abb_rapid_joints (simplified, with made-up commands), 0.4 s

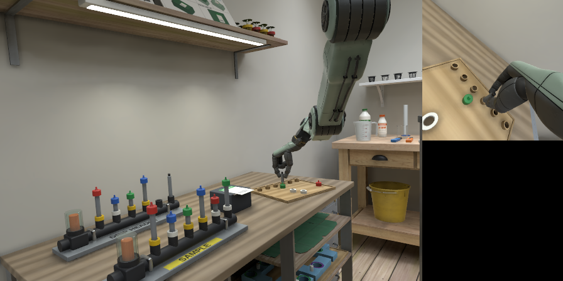R joints 76 47 42 35 -71 -66, 377 -663 61, 4 -1 -100, 96 -28 4, 2, tips 20 41 149, 22 72 150, 8 52 90, -14 48 79. Torso joints 655. Base. Camera 102 762 378, 40 -91 -10, -92 -40 -6
MoveAbsJ [75.8,47.4,42.4,35.5,-71.2,-65.6], v10, fine, tool0;
g_MoveTo 1.8;
Set_thumb [19.6,41.2,148.7];
Set_index [21.6,72.0,150.1];
Set_middle [8.1,52.1,89.6];
Set_ring [-13.8,47.9,79.4];
Set_torso [655.4];
Set_base [0.0,0.0,0.0];

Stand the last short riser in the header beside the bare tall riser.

MoveAbsJ [75.7,46.6,48.9,34.5,-75.7,-62.2], v80, fine, tool0;
g_MoveTo 0.0;
Set_thumb [20.6,55.6,143.9];
Set_index [23.7,57.5,145.2];
Set_middle [8.1,51.1,85.6];
Set_ring [-13.8,47.9,75.5];
Set_base [0.1,0.0,0.0];
